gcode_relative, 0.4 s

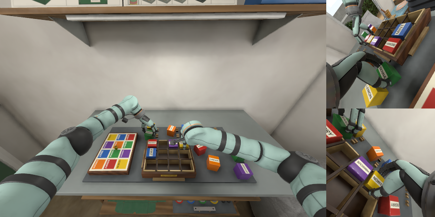R 537 -77 69, 1 -3 -100, 100 5 1, 43, tips 13 7 105, 20 63 105, 5 63 105. L 604 116 59, 0 0 -100, 24 97 0, 43, tips 13 -11 105, 20 -67 106, 6 -66 106. Base. Camera 159 5 538, 83 5 -56, 6 -100 -1

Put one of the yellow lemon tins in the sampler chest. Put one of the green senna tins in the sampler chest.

T1 G91 G1 X-0.8 Y-2.0 Z13.2 A0.0 B0.0 C1.3 S52.6
T1 M100 (thumb) -0.1 -5.2 0.0
T1 M100 (index) 0.0 7.5 0.0
T1 M100 (middle) 0.0 7.7 0.1
T2 G91 G1 X0.4 Y0.1 Z-0.3 A0.0 B0.0 C0.0 S26.5
T2 M100 (thumb) 0.9 -10.4 -1.9
T2 M100 (index) -0.7 1.0 -0.9
T2 M100 (middle) -1.0 4.5 -1.0
